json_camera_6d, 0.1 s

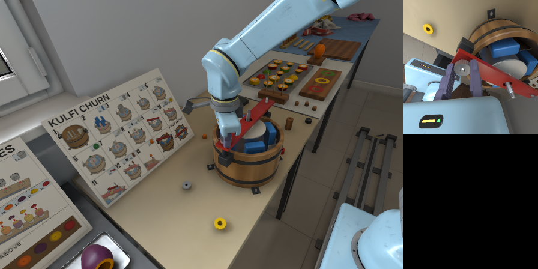R 61 1 582, 6 78 62, -12 -61 78, 28. Base. Camera 564, -6 -78 -62
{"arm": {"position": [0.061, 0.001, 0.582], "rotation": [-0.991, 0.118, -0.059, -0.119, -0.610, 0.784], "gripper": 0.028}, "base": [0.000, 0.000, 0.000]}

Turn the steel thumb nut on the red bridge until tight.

{"arm": {"position": [0.069, 0.002, 0.582], "rotation": [-0.936, -0.166, 0.309, 0.346, -0.596, 0.725], "gripper": 0.019}, "base": [0.000, 0.000, 0.000]}
